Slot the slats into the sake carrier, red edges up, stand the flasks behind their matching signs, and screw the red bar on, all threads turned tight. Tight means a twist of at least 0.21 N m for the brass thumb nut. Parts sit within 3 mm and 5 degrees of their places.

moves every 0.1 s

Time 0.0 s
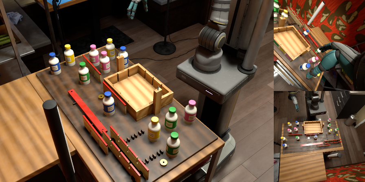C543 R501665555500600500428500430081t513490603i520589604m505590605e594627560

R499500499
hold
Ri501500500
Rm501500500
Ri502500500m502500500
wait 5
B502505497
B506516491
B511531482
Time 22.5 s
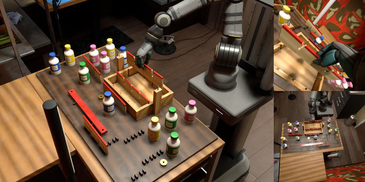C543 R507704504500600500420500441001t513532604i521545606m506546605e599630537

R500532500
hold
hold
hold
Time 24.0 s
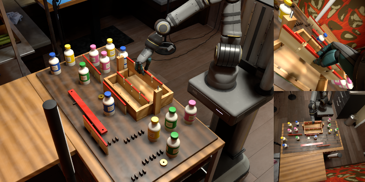C543 R507710504500600501419500441001t513531604i521545606m506546605e595630537

R499503500499504503500
R499503499499504504500
R499504499
R499503499
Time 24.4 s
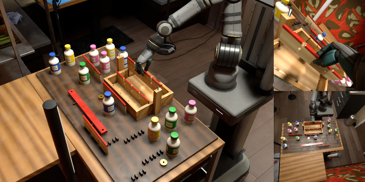C543 R507711504497600500417497444001t513531604i521545606m506546605e597630537

R499504500
R499504500
R499505500
R499505500
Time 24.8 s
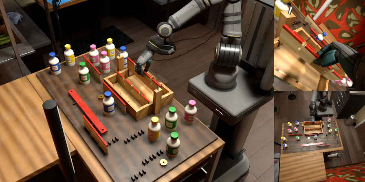C543 R507713504496600500417496445001t513531604i521545606m506546605e596630537

R499505500
R500505499
hold
hold
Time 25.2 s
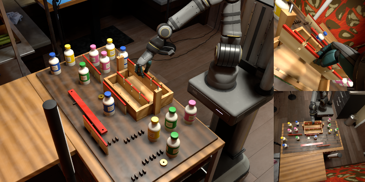C543 R507714504496600500417496445001t513531604i521545606m506546605e595630537

hold
R499500500
hold
hold
R499506500
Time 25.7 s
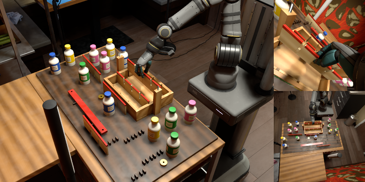C543 R507714504496600500417496445001t513531604i521545606m506546605e595630538

R499513500
R500520499
R499523500
R500524499
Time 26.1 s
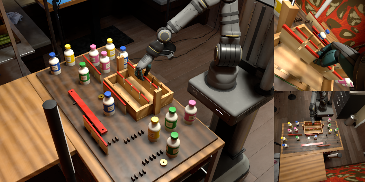C543 R507720504496600500417496445001t513531604i521545606m506546605e592631539

R500524500
R500520499
R499516500t501505499m500499500
R499510500t500502500i500499500
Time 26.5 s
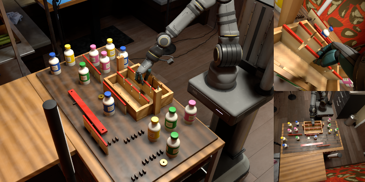C543 R507726504496600500417496445002t513531605i521545606m506546606e588632540

Rt500499500i500501500m500501500
Rt500499500i500501500
Rt500498500i500502500m500502500
Rt500497500i500503500m500503500
Rt500494500i500507500m500506500
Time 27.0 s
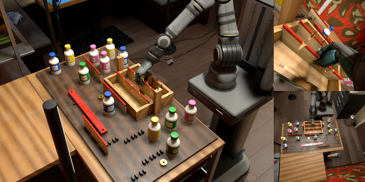C543 R507727504496600500417496445005t513529605i521547606m506548605e587633540

Rt500496500i499508500m500506500
Ri499505500
hold
hold
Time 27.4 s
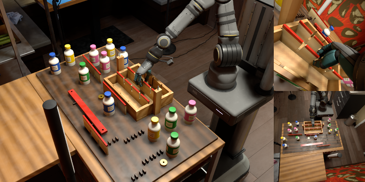C543 R507727504496600500417496445016t513525605i520554606m506554605e587633540

R500490499
R499479498
R495471493
R488469484
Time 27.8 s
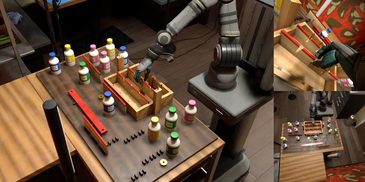C543 R506721503496600500417496445016t513525605i520554606m506554605e590632539

R478475468500499499500
R468482454
R461488443
R457491438500499499500
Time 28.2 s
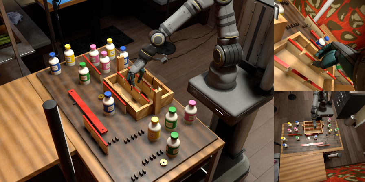C543 R497716490497600500417498444016t513525605i520554606m506554605e584629531

R456493435
R456495434500498499500
R456498433e450519471
R456502434e447526474
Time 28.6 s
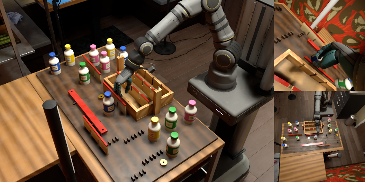C543 R484714470499600499418499443016t513525605i520554606m506554606e569632521

R456506434501499500500e446533476
R456509435501499500500e445541475
R456510435e446549473
R456511436500499500500e448557469
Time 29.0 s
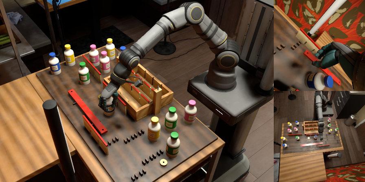C543 R471716451499600500419500442016t513525605i520554606m506554606e553643514

R458511439500499500500e454563465
R461511445e461566461
R471514459e472557468
R480516474
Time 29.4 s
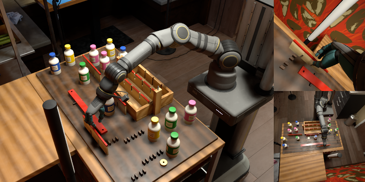C543 R460719434500600501420500441016t513525605i520554606m506554606e540662503

R489514488
R495509496499500500500
R498504499
hold
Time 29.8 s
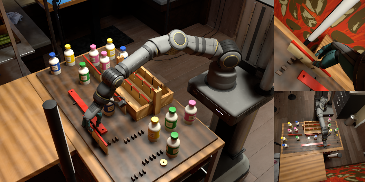C543 R459722432500600500419500441016t513525605i520554606m506554606e538668500

R500500500500500500500
hold
R500501501
R500507501
R500515501t500505500i500495500m500497500
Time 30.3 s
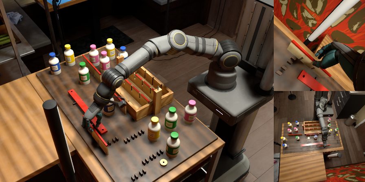C543 R459722432500600500419500441016t513525605i520554606m506554606e538668500

R500522500t500507500i500493500m500494500
R500524500i500493500
R500518500t500506499i500492499m500494499
Rt500506499i500493499m500494499
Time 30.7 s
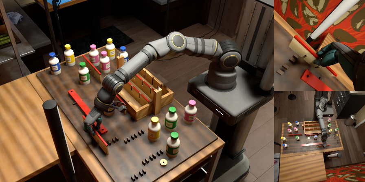C543 R459728432500600500419500441004t513531605i520547606m506548605e537671500

Rt500501500i500498499m500495500
Rt501504499i499496499m499500500
Rt501508497i498496498m499499499
hold
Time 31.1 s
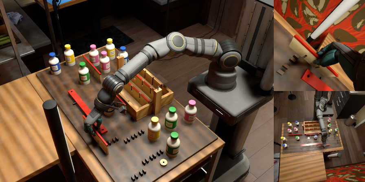C543 R459729432500600500419500441002t512531605i520546606m505547605e537671500

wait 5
R500500501
hold
hold
hold
R500492501
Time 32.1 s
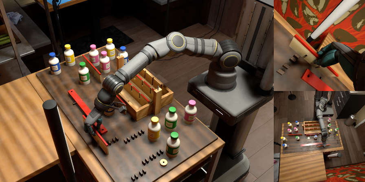C543 R459730432500600500419500441002t512531605i520546606m505547605e537671500

R500482501
R502467503500498500500
R505454506500496500500
R512450513500489500500
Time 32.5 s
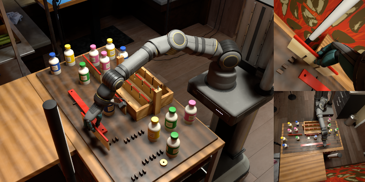C543 R459722433500600500420500440002t512532604i520546606m505547605e538668501

R520452520500483500500
R526459527500477500500
R530465531500475500500
R531469532500473499500
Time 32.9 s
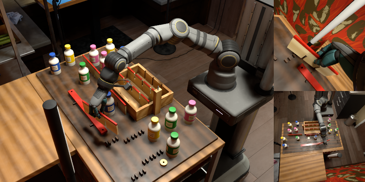C543 R465709440499600500433500426002t512532604i520546606m505547605e540661512

R531471532500473499500
R531471532500472499500t501506498m500497498
R531472532500472500500
R532472533500472500500
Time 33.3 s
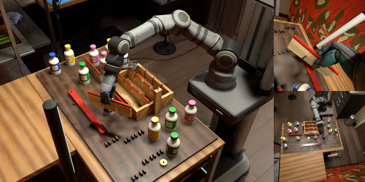C543 R475701449500600500457500410002t512531604i520546606m505547605e543659524

R532473533500473499500
R531473533500473499500
R531473532500473499500
R531474532500472499500
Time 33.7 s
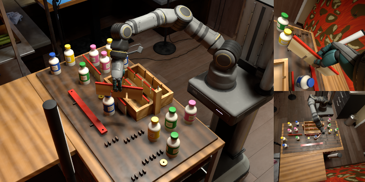C543 R483693458499600500480500402002t512531604i520546606m505547605e546658533

R531477532500472499500
R531485533500472499500
R531494533500473500500
R531506532500473500500
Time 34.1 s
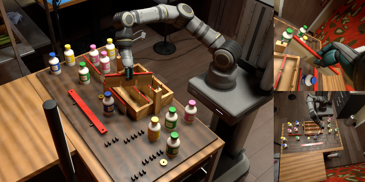C543 R493687469499600500512500401002t512531604i520546606m505547605e549659539

R531518532500473499500
R531527532500473499500
R531532532500473499500
R530534531500474500500e511511522
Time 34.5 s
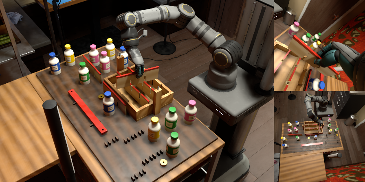C543 R503693479499600500538500408002t512531604i520546606m505547605e551664547

R528534528500475500500e513504518
R521533521501481499500e512498512
R513531513e508499508
R506522506
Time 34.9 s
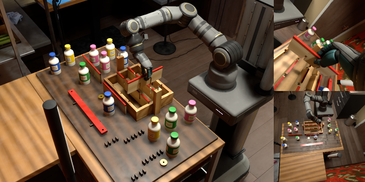C543 R510703486499600500558500418002t512531604i520546606m505547605e555665552

R502513502500498500500
hold
hold
hold
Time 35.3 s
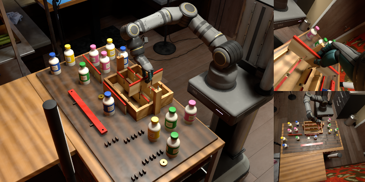C543 R510707487499600500559500419002t512531604i520546606m505547605e555665552

hold
R499501500500502498500
R499502500499504497500
R499504500499505496500
R499505500499505496500
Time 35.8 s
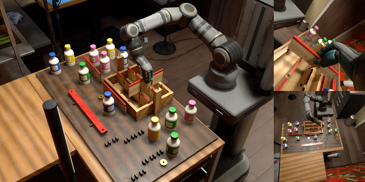C543 R510707487502600499556498417002t512531604i520546606m505547605e555666553

R499505499499504497500
R500504499
R500505499
R500506500e501497499
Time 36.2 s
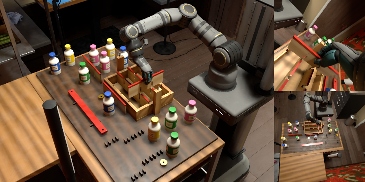C543 R510709487504600498554496416002t512531604i520546606m505547605e555667553

R500507500e501494498
R500508500e502493498
R500508500e501496499
R500509500e500499500
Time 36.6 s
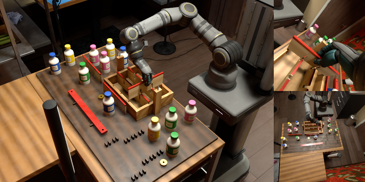C543 R510712487504600498554496416002t512531604i520546606m505547605e555665553

R500508500
R500507499
R500506499
R500505499
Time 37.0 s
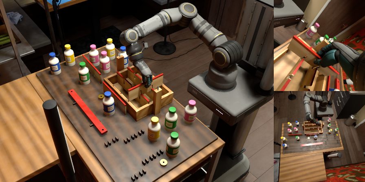C543 R510714487504600498554496416002t512531604i520546606m505547605e555665553

hold
hold
R499500500
hold
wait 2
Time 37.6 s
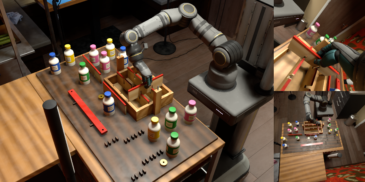C543 R510714487504600498554496416002t512531604i520546606m505547605e555666553

R500506499
R500513499
R500519499
R500523500e498503499
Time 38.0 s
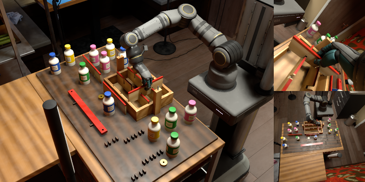C543 R510718487504600498554496416002t512531604i520546606m505547605e555667553

R499524500e498499497
R500523500e498499497
R500520500e498500498
R500515500t501505499i500497499m500498499
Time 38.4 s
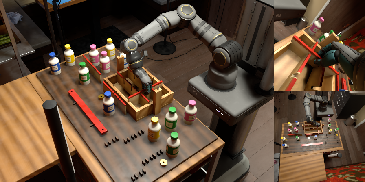C543 R510725487504600499554496416002t512531604i520546606m505547605e554667552

R500510500t500502500i500499500m500499500
Rt500499500i500501500m500501500
Rt500499500i499501500
Rt500498500i500502500m500502500
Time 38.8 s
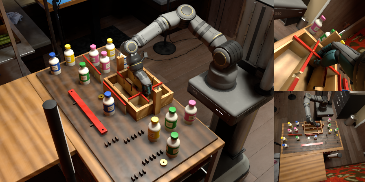C543 R510727487504600498554496416005t512530605i520547606m505548605e554667552

Rt500498500i500503500m500503500
Rt500495500i500507500m500506500
Rt501496500
hold
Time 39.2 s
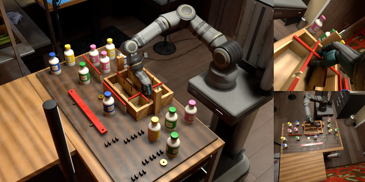C543 R510727487504600498554496416014t512526605i520552606m505553605e554667552

hold
hold
R500489499
R500476499
R499456500
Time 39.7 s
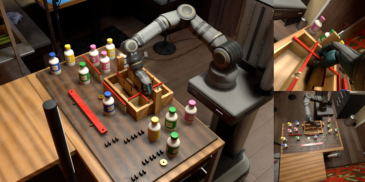C543 R510726487504600498554496416016t512525605i520554606m505554605e554667552

R500440500
R500429500i500500499
R500426500
R500435499
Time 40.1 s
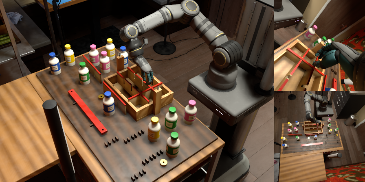C543 R510706487504600499554497416016t513525605i520554605m505554605e557660550

R500448499
R500467499
hold
R500493500
